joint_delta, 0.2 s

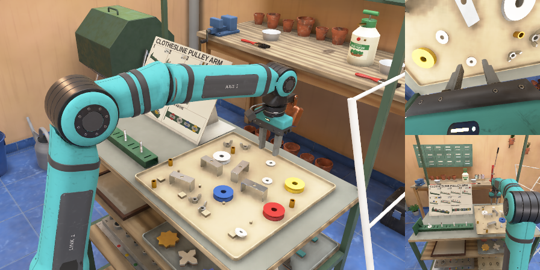R joints 2 9 91 0 80 -7, 747 -29 65, -1 0 -100, -7 100 0, 43. Camera -21 -685 667, 53 69 -49, 80 -61 2

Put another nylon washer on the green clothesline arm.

R505510490498497495500
